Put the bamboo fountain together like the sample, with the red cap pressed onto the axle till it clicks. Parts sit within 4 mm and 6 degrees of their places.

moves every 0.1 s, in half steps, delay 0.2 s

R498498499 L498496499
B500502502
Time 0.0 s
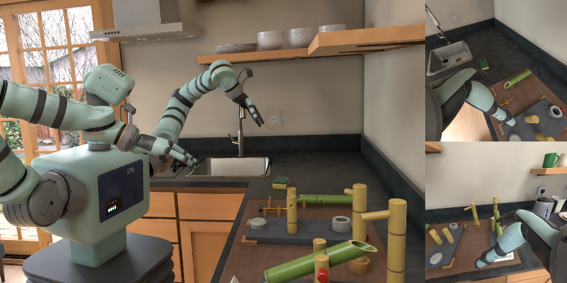C511 R475552469549568555576497435081t513490603i518589604m503590605e376504421 L535545571544580459473469409081t513510603i518411604m503411605e467526623

B501509508
R499496502 B502518516
B503527524
B503535532
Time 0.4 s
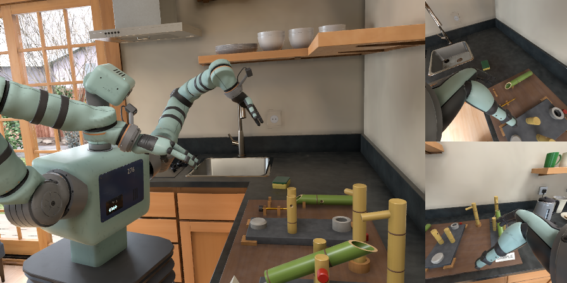C511 R476553470548567556577498437081t513490603i518589604m503590605e378504422 L535544573545580461474469408081t513510603i518411604m503411605e467526625

B504542539
B504549545
B504555551
B504560555
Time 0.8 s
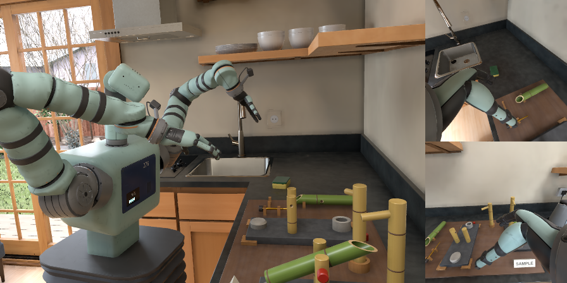C511 R490552493542568561584498445081t513490603i518589604m503590605e394503433 L537545601549580465484469406081t513510603i518411604m503411605e464526642

L495498505 B504564558
B504567561
B504568563
B505569563
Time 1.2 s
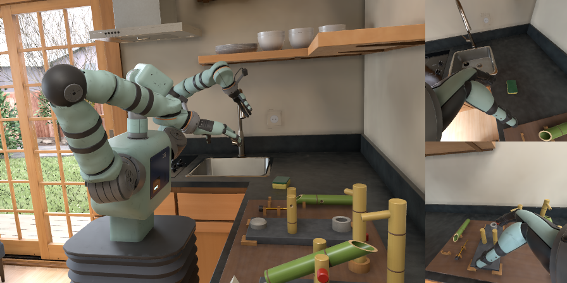C511 R507553536529568568593498462081t513490603i518589604m503590605e427504460 L532545652555580475502469405081t513510603i518411604m503411605e451526680

B505569563
B504566561
B504563558
B504559554
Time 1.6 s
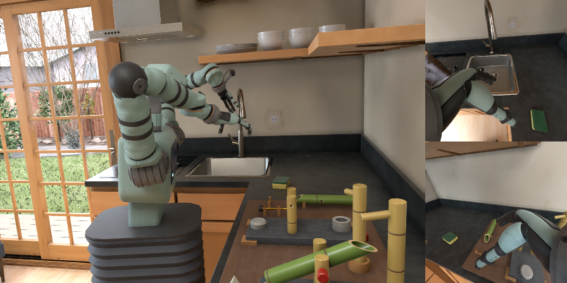C511 R515553581516568572598498481081t513490603i518589604m503590605e451504491 L518545700558580486521469407081t513510603i518411604m503411605e433526711

B504554549
B504547544
B503541538
B503533530
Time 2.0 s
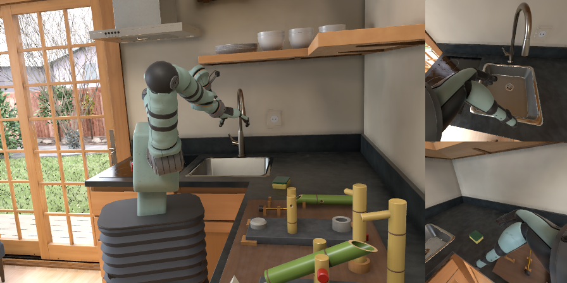C511 R515552618505568573600497496081t513490603i518589604m503590605e466504518 L500545735560580495534469412081t513510603i518411604m503411605e414526734

B503525522
B502516515
B500507507
hold
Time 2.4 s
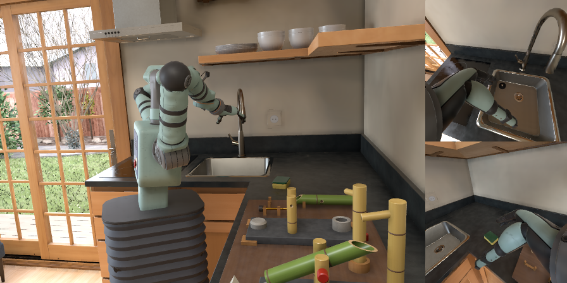C511 R513552635499568573600497503081t513490603i518589604m503590605e472504532 L489545751560580499541469414081t513510603i518411604m503411605e404526743

hold
hold
hold
hold
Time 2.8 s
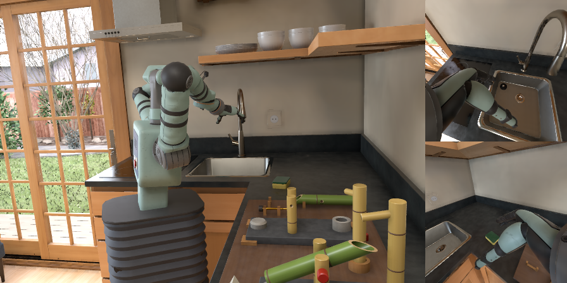C511 R513552634499568574600498504081t513490603i518589604m503590605e472504533 L489545750560580500541469414081t513510603i518411604m503411605e404526744

hold
hold
hold
R511488470497508505500t500501501i500499501m500498500e515520471 L505502488503504495500t500499501i500501501m500502500
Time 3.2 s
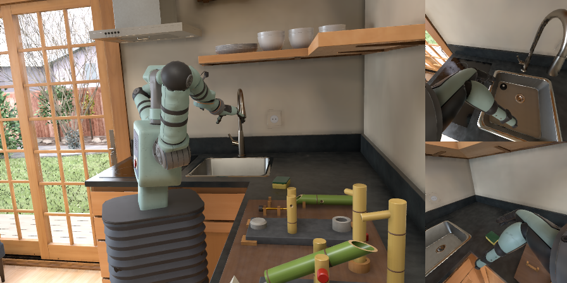C511 R513553635499568573600497504081t513490603i518589604m503590605e472504533 L489545751560580500541469414081t513510603i518411604m503411605e404526744

R524482444494518510500t500507501i500493501m500493500e531542444 L514510482504510493500t500493501i500507501m500507500
R535482420496524516500t500511501i500488501m500488500e532558432 L521516476504512493500t500489501i500512501m500512500
R539484407497526519500t500514501i500490500m500488500e522566428 L526520472504512491500t500486501i500510500m500512500
R541492398498526523500t500512500i500494499m500488500e521576430 L531524467504512491500t500487500i500506499m500512500
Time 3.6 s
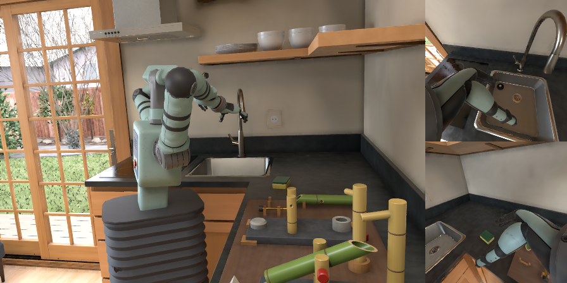C511 R517550627502570572600502495078t513494604i518584606m503586605e475508527 L491547749563578498536469412078t513506604i518416606m503415605e404528745

R541502396498526525500t500505500i500494499m500495500e526588435 L534526464504510491500t500488500i500507499m500512500
R540520400503526526500t500504500i500497500m500495500 L536528464504510491500t500494500i500510500m500511500
R539536405505524526500i500496500m500497500 L538530465502510493500t500494500i500510500m500505500
R540554415505522526500t500505500i500499500m500499500 L538530465502510493500t500496500i500504500m500504500
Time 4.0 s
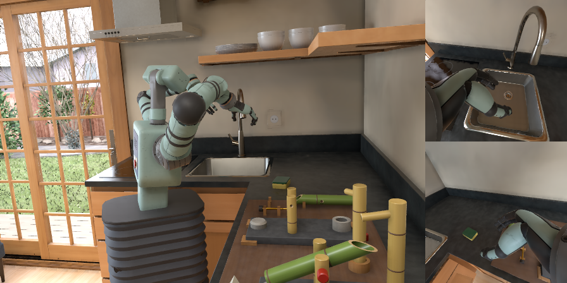C511 R527551603503569572594523474055t513506605i518573605m503573605e483532508 L499554741568573495525470408048t513490605i518429606m504431605e411533751

R540568425505522528500t501514499i500494500m500497500e525618471 L538532465502510493500t500497500i500502500
R544578439507524527500t500502500i500499500m500499500e506590484 L536530466502508493500t501486498i500509499m500506499
R549582450507524525500t500497500 L534530464502508493500t500499500i500502500m500501500
R556580462507524525500 L534530464502508493500
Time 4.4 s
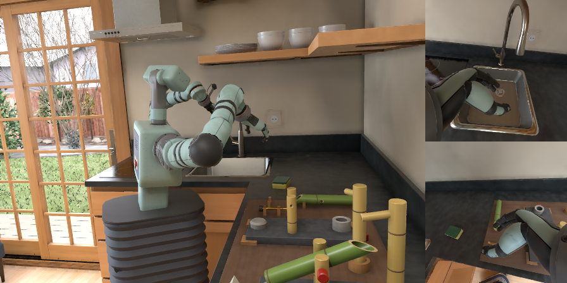C511 R536563588501566575584540464044t513514604i518570606m503571605e490554502 L508560734571570491518470406040t513487605i518434606m504435605e422542757

R567578470505524526500 L536530464503508495500
R577572479503524526500 L538530465503506495500i500498500e558518501
R585566484500526525500e540478518 L538530465501506496500e549508497
R590560487498530523500e562508529 L536530466501506496500e548502493
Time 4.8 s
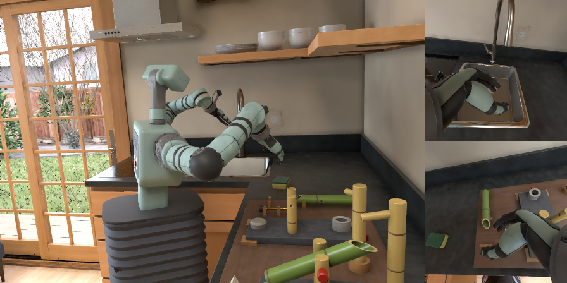C511 R549580581501562578567558454049t513508605i518571606m503570605e490563501 L516567726573567489511472405037t513485605i518436606m504436605e437550760

R591556492496530524500e579534539 L536530464501506496500e549498491
R589550499492530523500e586540552 L534530464501504496500e549498489
R585546502487530522500 L534528466501504496500e548498487
R582540505485528521500 L533526468501504498500e546494486
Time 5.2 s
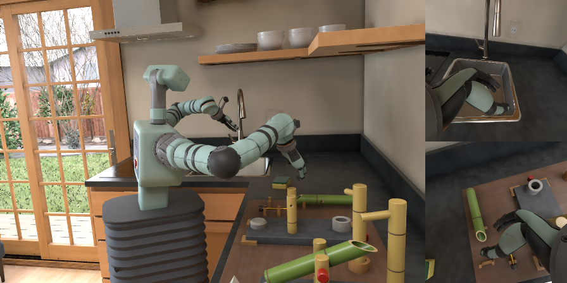C511 R569594579504564577544568441050t513508605i518571606m503570605e502564507 L525574718575565487507473404038t513486605i518435605m504436605e448551758

R579534508481528522500 L530524471501504498500e540486485
R574534507478528520500 L526524474501504498500e537484482
R570528508478526518500 L522518475e533480483
R562528508476524517500 L519518478499502498500e531490484
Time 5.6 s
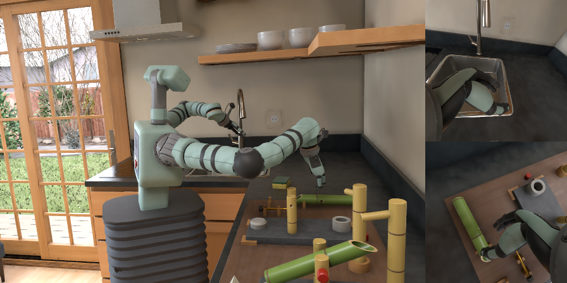C511 R589605580507575566516565425050t513508605i518571606m503570605e523569525 L534581711576563486503474403038t513486605i518435605m504436605e460547754

R558524509473524515500 L518512483499502498500e524490488
R554528510472524518500 L513510486499502498500e521492486
R547526512473522515500e544482625 L508506490e514494490
R532524512480516510500e526490605 L504504493e513496494
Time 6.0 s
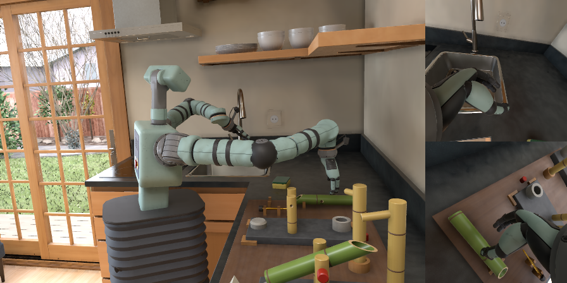C511 R601611581505585553496553415050t513508605i518571606m503570605e533567540 L538585707577563485502474403038t513486605i518435605m504436605e465545751

R517520510488508503500 L501500496e509496494
R505514505494504500500 L499500496500502500500e503498497
R500506500 L499498496
hold
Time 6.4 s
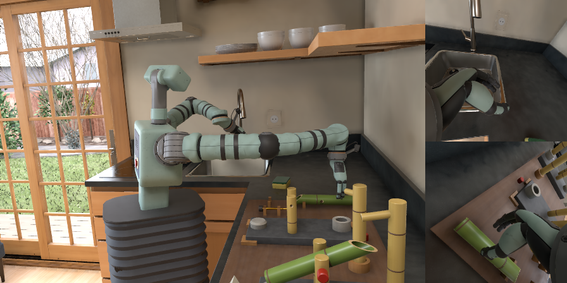C511 R608618584503591541484541410050t513508605i518571606m503570605e539566562 L539586706577562484501474403038t513486605i518435605m504436605e467543750

R498498499
hold
hold
L498498499
hold
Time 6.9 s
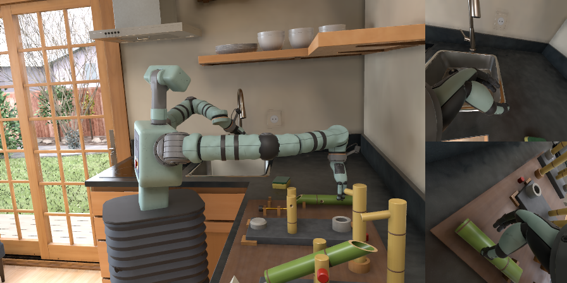C511 R608618584504591541484541410050t513508605i518571606m503570605e539566562 L539586705577562484501474403038t513486605i518435605m504436605e467543750

R494496500
R491494498
hold
hold
R496498501
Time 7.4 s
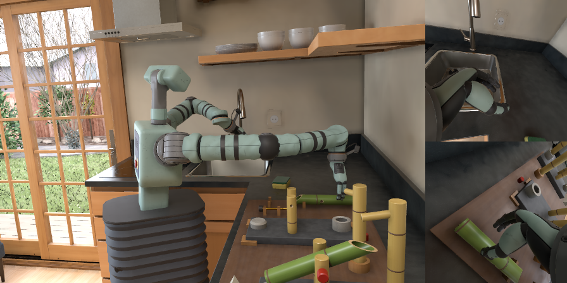C511 R608618583504591541484541410050t513508605i518571606m503570605e539566561 L539586705577562484501474403038t513486605i518435605m504436605e467543750

R496510509
R496522516
R496528518
R497526513t500502500i500498500m500498500
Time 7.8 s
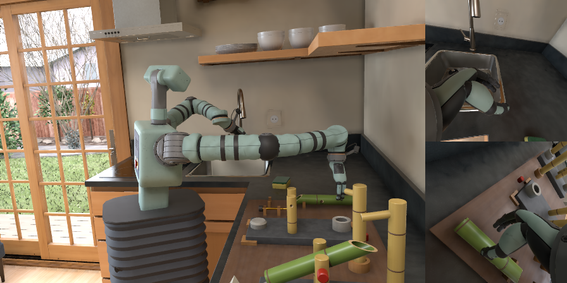C511 R608619584504591541484541410050t513508605i518571606m503570605e539567562 L539586705577562484501474403038t513486605i518435605m504436605e467543750

R497522511t500504500m500499500
R498514507t500502500m500499500
R497506503t500504500i500498500m500498500
Rt500499500i500499500m500499500
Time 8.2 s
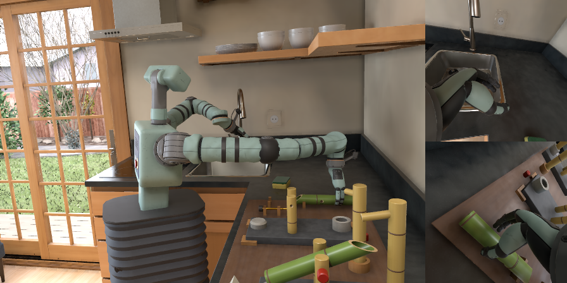C511 R608626588504591541483541410047t513510605i518569606m504569605e539571566 L539586705577562484501474403038t513486605i518435605m504436605e467543750

Rt500499500
Rt500502500i500497500m500497500
Rt500505500i500495500m500495500
Rm500495500
Rt500505500i500494500m500495500
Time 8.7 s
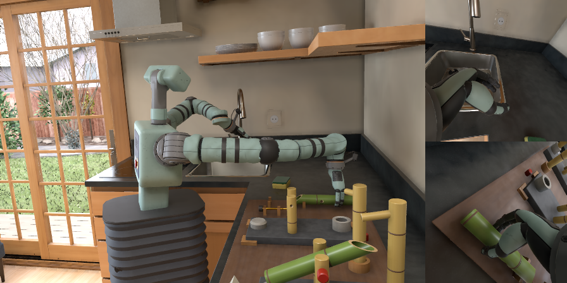C511 R608626588504591541484541410043t513511605i518567606m504567605e539571566 L539586705577562484501474403038t513486605i518435605m504436605e467543750

Rt500504500i500494500m500495500
Rt500499500i500497500m500497500
Rt500504499i500497499m500499499
Rt500510498i500495499m500498499
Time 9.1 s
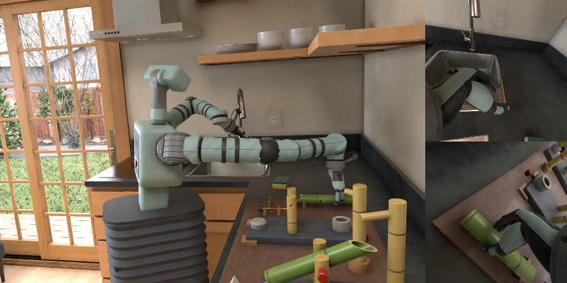C511 R608626588504591541484541410035t513515605i518562606m504563606e539571566 L539586705577562484501474403038t513486605i518435605m504436605e467543750

Rt501515497i500494498
Rt501513498i500493499m500497499
R496494499t501513498i500492498m500495499
R496488499
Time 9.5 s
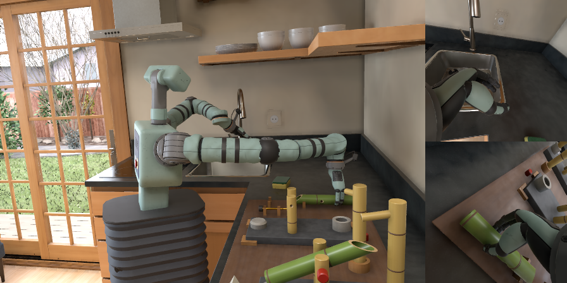C511 R608626588504591541484541410033t513516604i518561605m504562605e539571566 L539586705577562484501474403038t513486605i518435605m504436605e467543750

R496476499i500491498
R496462499
R496452499
R496452499
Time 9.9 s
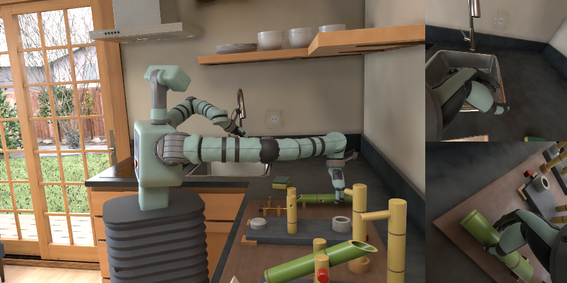C511 R608623588504591541484541410033t513516604i518561605m504562605e540568565 L539586705577562484501474403038t513486605i518435605m504436605e467543750

R496462499
R496474499
R496484499
hold
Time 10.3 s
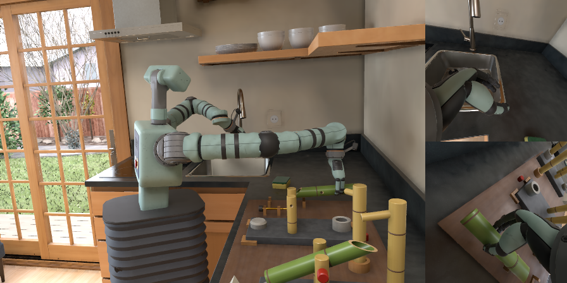C511 R608615588504591541484541410033t513516604i518561605m504562605e540564565 L539586705577562484501474403038t513486605i518435605m504436605e467543750

hold
hold
R491476504502504499500
R484458510503512497500
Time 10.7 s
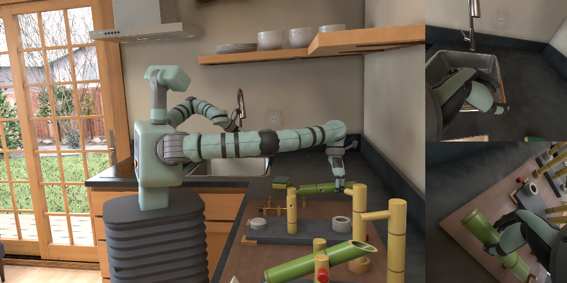C511 R608614588504591541484541410033t513516604i518561605m504562605e540563565 L539586705577562484501474403038t513486605i518435605m504436605e467543750

R472452518505522497500
R462454527508530498500
R460460529510534497500
R464464528510534497500
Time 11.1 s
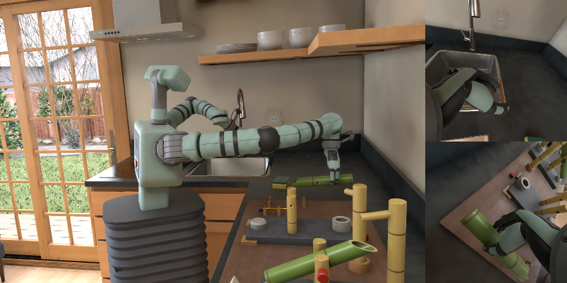C511 R603605592512589543471545415033t513516604i518561605m504562605e539559559 L539586705577562484501474403038t513486605i518435605m504436605e467543750

R465466526510534497500t502513498i499492499
R465468526510534497500
R465468524510534497500
R465470524510534497500
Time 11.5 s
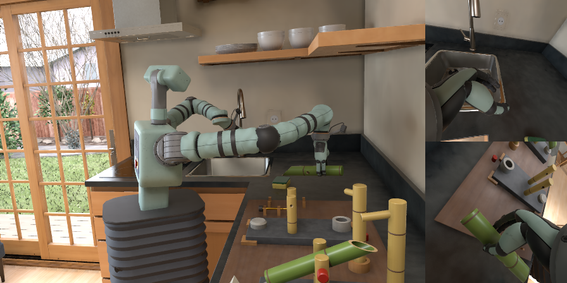C511 R597599597525586544454550427033t513516604i518561605m504562605e538558555 L539586705577562484501474403038t513486605i518435605m504436605e467543750

R467468525509534496500
R468468527509534496500e496500493
R466468528510534497500e496496493
R464468528510534497500e499498498
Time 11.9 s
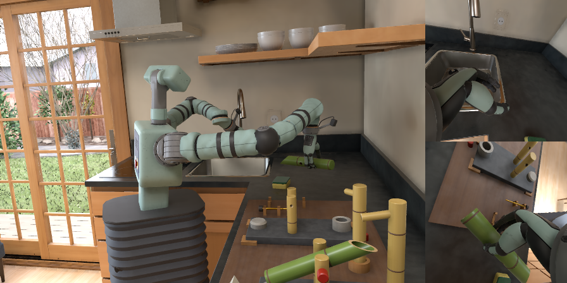C511 R590591604541582541438557447032t514517605i518562606m503562605e536559550 L539586705577562484501474403038t513486605i518435605m504436605e467543750

R465466530510532497500
R465464530510530497500
R469472525508524498500
R477478516504514499500
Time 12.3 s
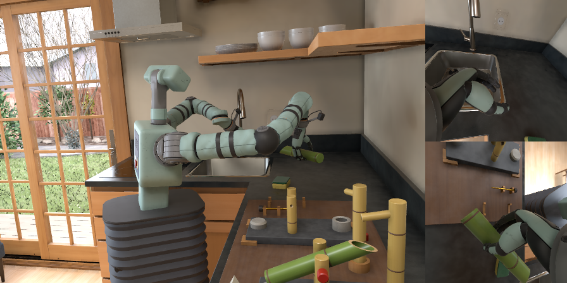C511 R583585610552578535428562468032t514517605i518562606m503562605e536559550 L539586705577562484501474403038t513486605i518435605m504436605e467543750

R486486510502508499500
R491492506
hold
R498496499
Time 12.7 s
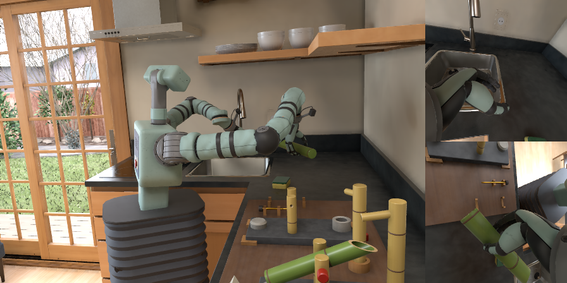C511 R580582613555577532427563475032t514517605i518562606m503562605e536559551 L539586705577562484501474403038t513486605i518435605m504436605e467543750

hold
R498496499
B500500499
B497497492
B493490479
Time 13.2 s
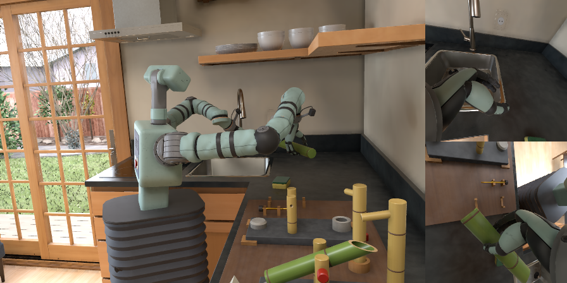C511 R580582613555577532427563475032t514517605i518562606m503562605e536559551 L539586705577562484501474403038t513486605i518435605m504436605e468543750

B488484464
B483478451
B479474440
B477471433
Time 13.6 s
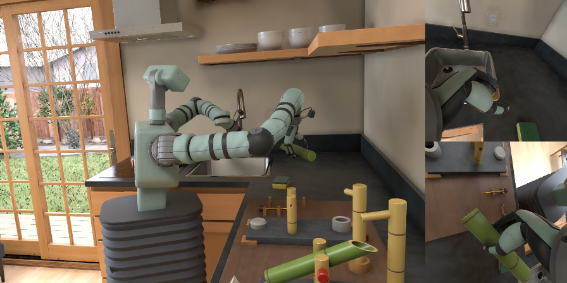C511 R577582597557577527425563480032t514517605i518562606m503562605e530559540 L543587692575562477493474404038t513486605i518435605m504436605e473543743

B476469429
Rt500512498i499491498 B476469429
B476471432
B479474439
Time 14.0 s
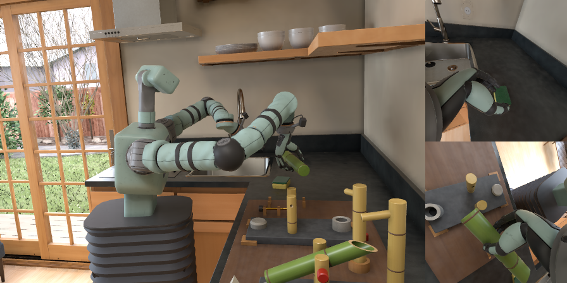C511 R558582546562577514422563499032t514517605i518562606m503562605e497559501 L547586647568562461471474408038t513486605i518435605m504436605e492543711

B483478449
B487483462
B492490477
B497496491
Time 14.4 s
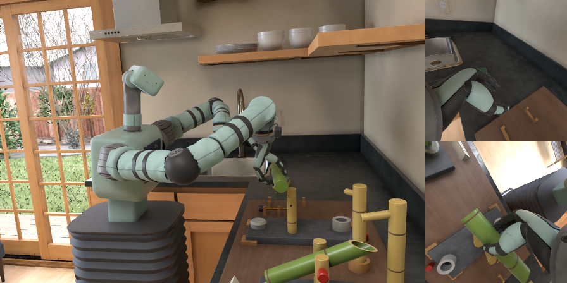C511 R539582518564577505423563510032t513516605i517561605m503562605e476559484 L544586619562562452458475413038t513486605i518435605m504436605e499543693

hold
hold
hold
hold
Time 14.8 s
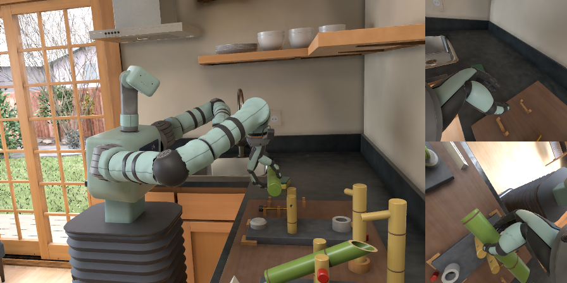C511 R536582514564577503423563512032t513516605i517561605m503562605e469559480 L544587615560562450455474414038t513486605i518435605m504436605e501544687

R493496498502502499500 L492496494
R496498509504514499500 L489506489500498500500
R501500520506528500500 L487516481500496500500e517490469
R502500522509534502500e511508511 L482524472500494500500e520474449
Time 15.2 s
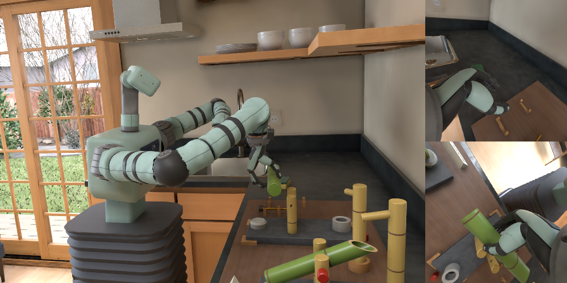C511 R536582514564577501424563516032t513516605i517561605m503562605e469559480 L543587613560562450456474414038t513486605i518435605m504436605e502544686

R501500520511536501500e509508510 L478530462500492500500e524476434
R499498519510536499500 L471536454500490500500e530484418
R498498517510534499500 L466540449500488500500e531494405
R498498517510534499500 L466540449500488500500e525496398
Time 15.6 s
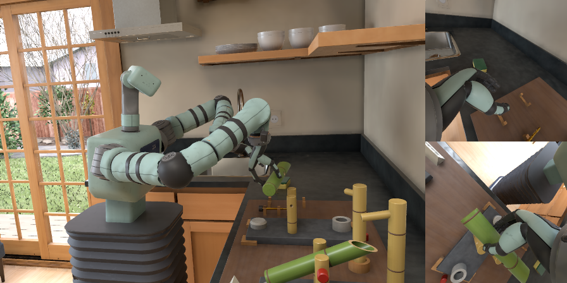C511 R537582519562578489431561540032t513516605i517561605m503562605e471562482 L539594606563562454461474412038t513486605i518435605m504436605e507539672

R500500516509536502500 L466540449500486500500e518494398
R500498516509534502500e508506508 L466540451500486500500e510496396
R500498516508534500500e506506507 L469542452500488500500e502502400
R500496516510534499500 L474538455500490500500e497500412
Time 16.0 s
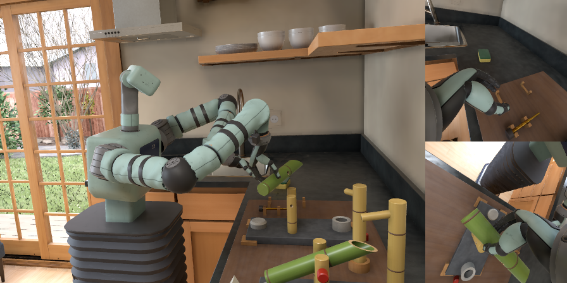C511 R537583522557579479444556561032t513516605i517561605m503562605e473565484 L532604595568562461470475408038t513486605i518435605m504436605e511537649

R501498518510534499500 L475534459501490502500e494506421
R501500518508534500500e509512510 L481532468501492502500e493510436
R501498520508534500500e506502507 L491530473498496501500e494510448
R501498520510536499500 L501526481498498501500e495512466
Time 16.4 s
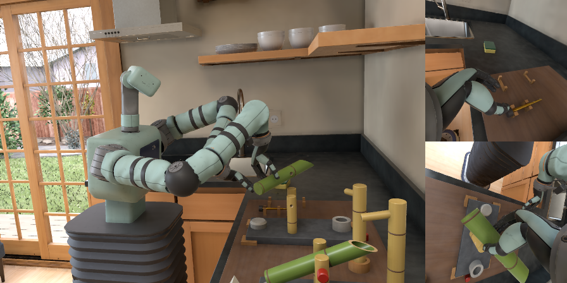C511 R538583524551581471460552575032t513516605i517561605m503562605e474567485 L527612586571562466477475406038t513486605i518435605m504436605e510538634

R501498520510534499500 L505520488500498500500e499510480
R501498520508528500500 L505514497e498508486
R501498518506522500500 L504508499e497502490
R499498513504516501500e503496503 L502504499e498498494
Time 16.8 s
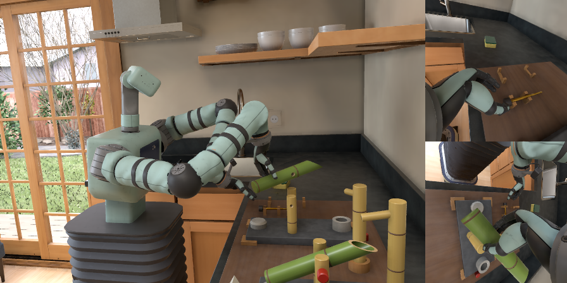C511 R538584528542584464483546587032t513516605i517561605m503562605e476570488 L528618582572562468479475406038t513486605i518435605m504436605e508540625

R498496507502508499500 Le497496495
R497496503500504500500 L500498500
Rt499512497i500492498
L499496502
